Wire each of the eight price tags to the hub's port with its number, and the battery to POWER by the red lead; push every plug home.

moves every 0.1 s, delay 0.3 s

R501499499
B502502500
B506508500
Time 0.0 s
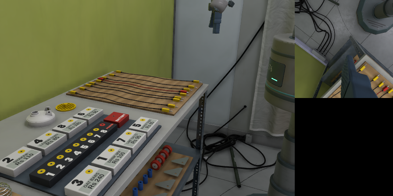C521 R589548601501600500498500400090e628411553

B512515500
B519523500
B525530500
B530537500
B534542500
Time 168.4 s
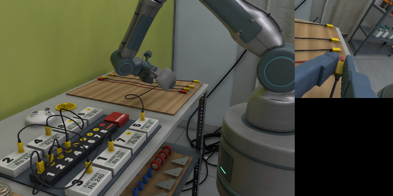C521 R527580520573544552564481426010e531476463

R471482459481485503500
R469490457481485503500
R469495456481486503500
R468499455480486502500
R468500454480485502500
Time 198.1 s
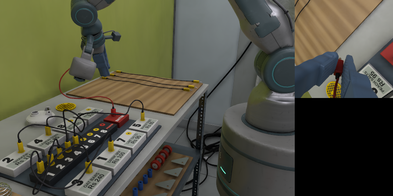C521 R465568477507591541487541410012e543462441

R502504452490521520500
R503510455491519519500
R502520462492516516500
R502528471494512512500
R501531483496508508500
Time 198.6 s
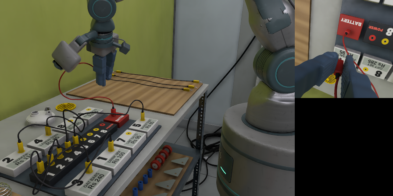C521 R465569454486595527446516418012e555456434

R501528492498504504500
R501516498
R502505500
hold
hold
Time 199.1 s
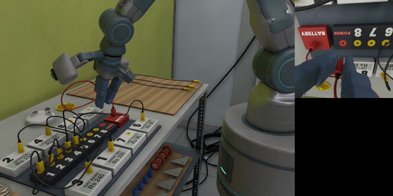C521 R466584443475594523431500427012e550458432

hold
hold
R501499501
R501499502
hold
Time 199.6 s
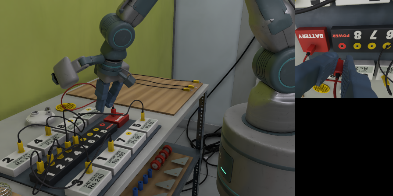C521 R466584443475594523432500427012e550458432

hold
hold
R501510500499500501500
R501521499
R501522500
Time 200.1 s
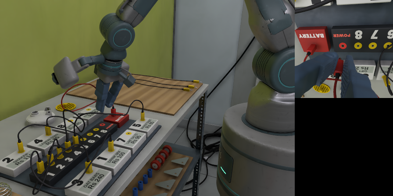C521 R466584444475594523432500427012e550458432

R501516500
R502510500
R502507500
R501506500
R501506500
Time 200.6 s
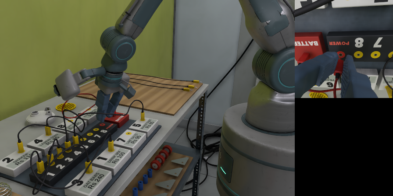C521 R466594443474594523432499427012e544461432

hold
R501502500499500500500
hold
hold
R501504500
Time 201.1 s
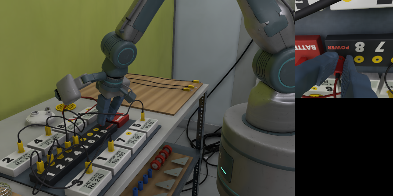C521 R466596443474594522432498427012e543462432

R501507500
R501508500499500499500
R501509500497500497500
R501507500495500494500
R501508500493500493500
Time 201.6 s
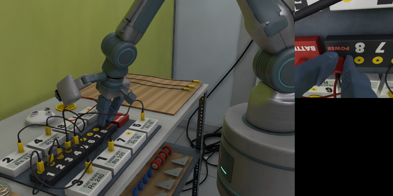C521 R466597443474594522432498427011e542463432

R501508500496500496500
R501509500500500501500
R501509499
hold
hold
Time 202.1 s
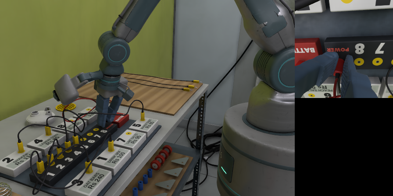C521 R466597443479596518431498427011e541463433

hold
R501510500495500494500
R502511500491500490500
R501512500494500494500
R501512500499500500500
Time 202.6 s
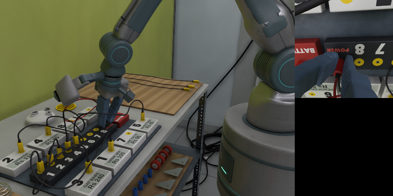C521 R466597443481597517431499427012e540463433

R501512499501499502500
R501512499499499500500
hold
hold
hold
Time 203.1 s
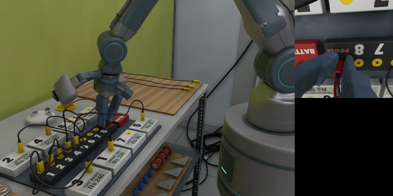C521 R466597443483597514431498427011e540464434

hold
R501506500499500500500
R500500500500500500510
R500499500500500500506
hold
hold
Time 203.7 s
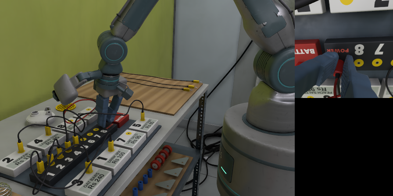C521 R466597443483597515431499427012e540464434

hold
hold
R502497499
R504488497
R507477494
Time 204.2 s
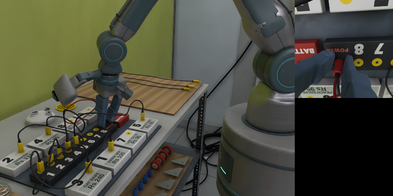C521 R466597443483597514431499427017e540463434

R509465492
R510456491
R509450491
R510448492
R510448494
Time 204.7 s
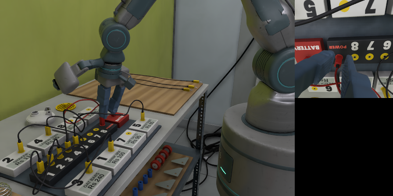C521 R469584440482597514431498427017e551457433

R511448496
R516452505498499498500
R520458516496498496500
R524472530494498493500
R526487540493497490500
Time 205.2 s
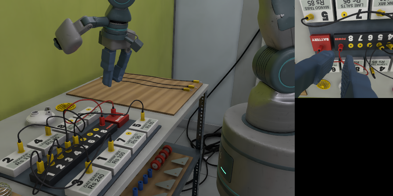C521 R475557438483598513432498427017e570450433

R526499545492496488500
R527506546491496487500
R527510547491496487500
R527512546491496487500
R527514545491496487500
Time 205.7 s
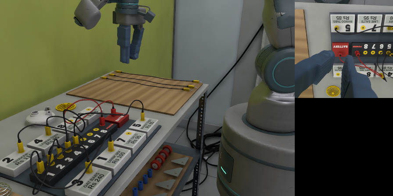C521 R489550457500600499436499423018e574449440

R527516545491496486500
R527516545491495486500
R527517545491495486500
R527516544492496487500
R527516544492496487500
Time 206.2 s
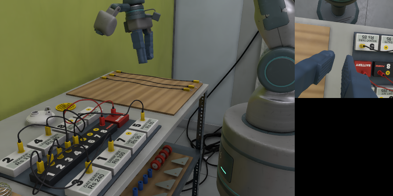C521 R502557481524595482442499418018e562454453

R527515544491495487500
R527516545491495486500
R527516544491495486500
R527515544491495486500
R527515544491495487500
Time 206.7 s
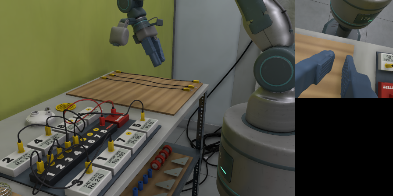C521 R516565505547582468449496414018e550466473

R527515544491495487500
R527515544491495487500
R527516543492495487500
R527520541493495488500
R526525535493495489500
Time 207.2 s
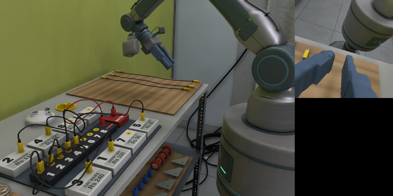C521 R530573528567562459454492412017e542486494

R521531521495496491500
R515532507497497494500
R509520500498498497500
R504507499
hold
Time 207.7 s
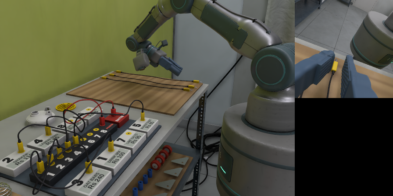C521 R541587543579545457458488410018e539506507

hold
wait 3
R501499498
hold
hold
hold
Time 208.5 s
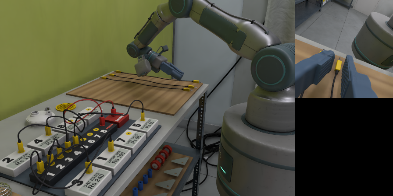C521 R541589543579544458459488410017e538508508

R508509493500500498500
R514519488500500496500
R515521487
R513517489500499498500
R510512492
R507509494
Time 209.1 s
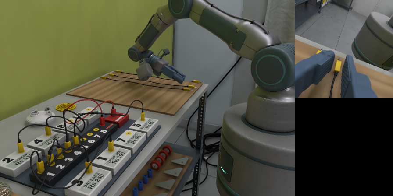C521 R545594540581541458458489410018e538509509

R504504496
hold
hold
R501500499
R501500499500501501482
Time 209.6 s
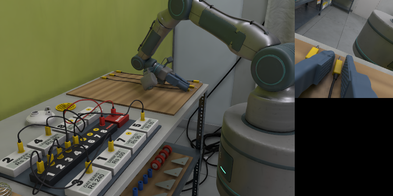C521 R548600537582540459459490409017e538510509

hold
R501499499500500500500
hold
R501497499
R499488497500500501500
R496475495501499502500
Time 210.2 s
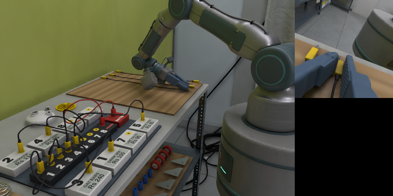C521 R548600537582540458459490410011e538510509

R489464491503499506500
R483458487504500509500
R477456484505500513500
R472458482506499516500
R467464478507499518500
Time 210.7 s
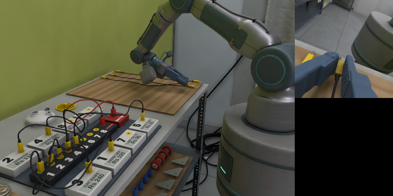C521 R545589535580546460460490409010e540496502

R463471474508500519500
R458480472508500520500
R455488470507500520500
R453495469507500520500
R453498469507499520500
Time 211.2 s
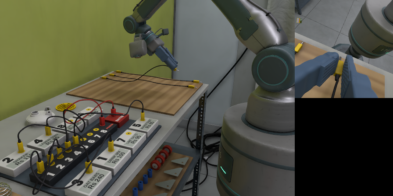C521 R528571524562572470465491407010e546474483

R453498469507499521500
R453498469508500521500
R453498469508500521500
R452499469507499521500
R452498469507499521500
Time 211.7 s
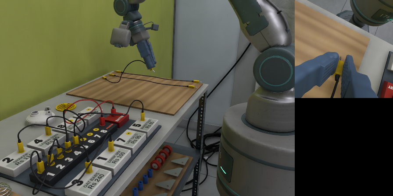C521 R502569508532593482470492405010e550464468

R452498469508499521500
R452497468508499521500
R452498469507499520500
R453501469507499519500
R454507470507499518500
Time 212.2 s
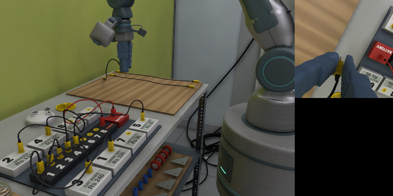C521 R476568492496600497474496403010e554458455

R460518473506499516500
R468528478504500512500
R481533487502500508500
R492530494501500505500
R499519499
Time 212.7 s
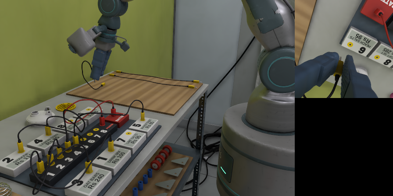C521 R453573476467594508477500403010e548460448

R501507500
hold
hold
hold
hold
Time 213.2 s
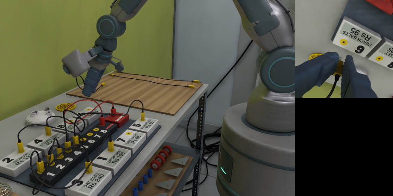C521 R449584474461592510476500403010e543463449

R501499500
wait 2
R503510500500500501500
R505520500500500502500
R505521500
R503515499500500501500
R503510499
R502507499
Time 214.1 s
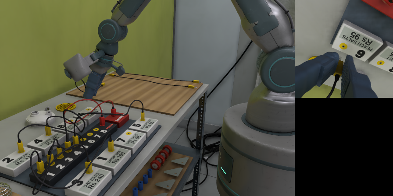C521 R450590474460591509477500403010e541465450

R501506499
R501506499
R501504500
hold
hold
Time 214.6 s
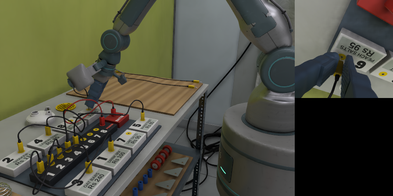C521 R450595474459591509477499403010e538466451

R501504501
R501507501
R501508501500500498500
R501508500499500496500
R502509500497500490500
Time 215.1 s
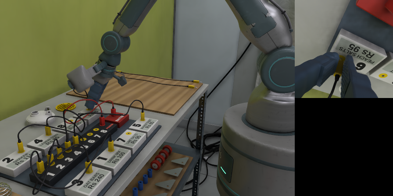C521 R450596474459591509477499403010e537467451

R504509499496500485500
R505510499496499481500
R506511499496499482500
R505511499497500491500
R504512499499500499500
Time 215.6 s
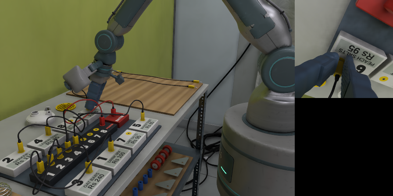C521 R450597474473596506477500403011e533470452

R504511499500500501500
R503509499
hold
hold
R502504500500500499500
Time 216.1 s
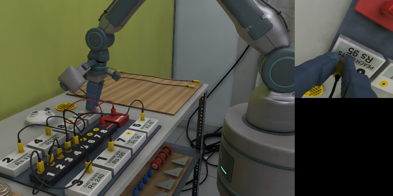C521 R451598474480598505477500403010e532471452

R502500500500500500510
R502499500500499500507
hold
hold
R502497500
R505487499
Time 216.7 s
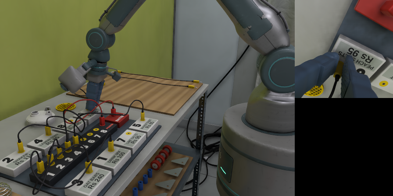C521 R451598474480598504478500402021e533471452

R509475497
R512460496
R512452496
R512447497
R511446497
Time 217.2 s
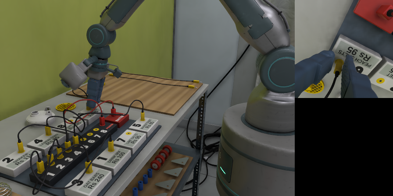C521 R454591473480598504478500402018e539466450

R511445499
R510448504501499498500
R506460517503496495500
R501476529505492491500
R496495537507487487500
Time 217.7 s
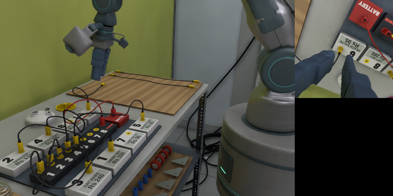C521 R460560473480598505478501402018e555456446

R494508540509484483500
R494515541511481480500
R494516541513480479500
R494516540514479479500
R494516540514479479500
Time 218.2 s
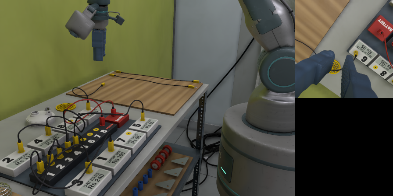C521 R458557490500599514500514401018e542464453

R493516540513478479500
R493515541513478478500
R492515541514479478500
R492515541514479479500
R491515541514478479500
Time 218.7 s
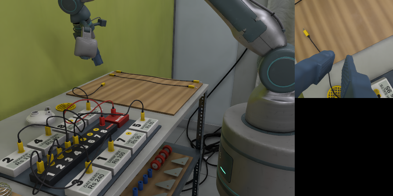C521 R455565512526587541546526415018e522482458

R491514541514478479500
R491515540514478478500
R491517539513478479500
R492521535512480481500
R494524531511483483500
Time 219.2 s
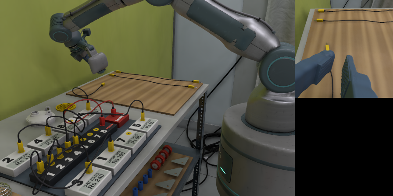C521 R450573535535561571582517445018e511500462

R497526522509486486500
R500526513506489490500
R502516505503494495500
hold
hold
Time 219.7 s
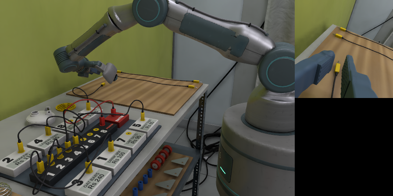C521 R446585551526537589596495474018e506513466

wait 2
R501499499
R504503502
R508511508501501500500
R510517513501502500500
R510518515501502500500
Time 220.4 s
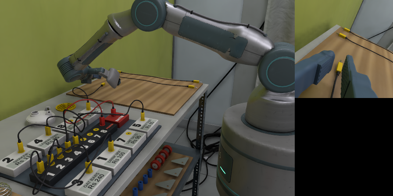C521 R447588552524535591597493477018e506514466

R509515513
R507512510
R505509507
R504506505
R503503503
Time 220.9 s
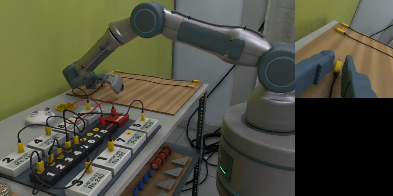C521 R451597559526534590596493474018e505520471

hold
R502501501500501500500
hold
hold
R502501500499500500491
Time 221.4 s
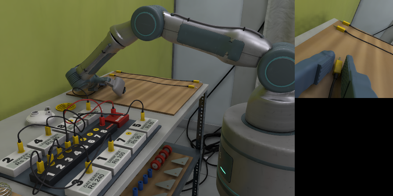C521 R452599561526533591597494475017e505522472

R502501500499500500491
R503501500500500500491
R503501500500500500488
hold
hold
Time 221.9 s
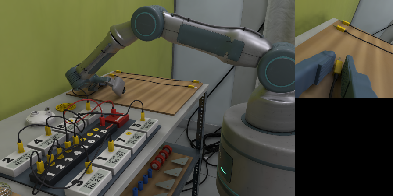C521 R452599561526534590596494474011e505522472

hold
hold
R502494498
R502482495500501501500
R501467489499502504500
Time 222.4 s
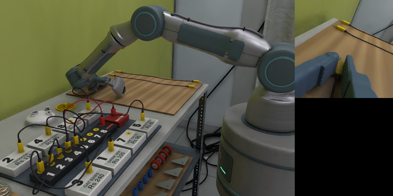C521 R452599561526534590597494475011e506522472

R502458480497505507500
R503455472494509510500
R503455467492511513500
R504459462491513515500
R505466456491514516500
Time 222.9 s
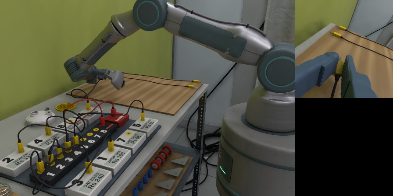C521 R452586555528539588595500470011e509508468

R504475450490514516500
R504483445490514516500
R504490443490514517500
R504495442490515517500
R504497441489515517500
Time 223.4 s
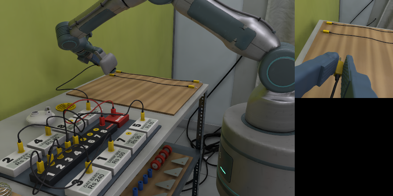C521 R454569533532560573583519447011e516490458

R504498440489514517500
R504498440489514517500
R504498440489514517500
R503498441489514517500
R503497441489514517500
